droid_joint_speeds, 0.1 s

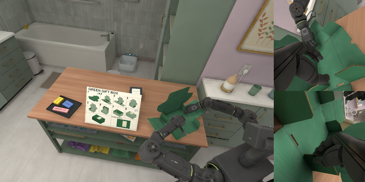R joints 75 48 -78 97 95 -47 -65, 577 -121 43, 50 5 -86, -11 99 0, 0, tips 13 35 104, 20 44 105, 7 44 104, -9 36 47, -18 35 42. L joints 112 51 -108 125 83 -41 4, 459 72 120, 27 1 -96, -30 95 -7, 38, tips 13 -14 104, 20 -65 105, 5 -65 105, -8 -34 55, -17 -32 50. Torso joints 610. Base. Camera 10 671 1074, 64 -32 -70, -38 -92 8

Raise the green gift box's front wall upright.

[0.00, 0.00, 0.00, 0.00, 0.00, 0.00, 0.00, 1.00, 0.000, 0.000, 0.000, 0.000, 0.000, 0.000, 0.000, 0.000, 0.000, 0.000, 0.000, 0.000, 0.000, 0.000, 0.000, 0.03, 0.15, -0.04, 0.33, -0.54, -0.06, 0.18, 0.63, -0.010, 0.164, 0.030, 0.000, -0.069, 0.010, 0.000, -0.015, 0.010, 0.000, 0.000, 0.030, 0.000, 0.000, 0.010, 0.000, 0.000, 0.000, 0.00]
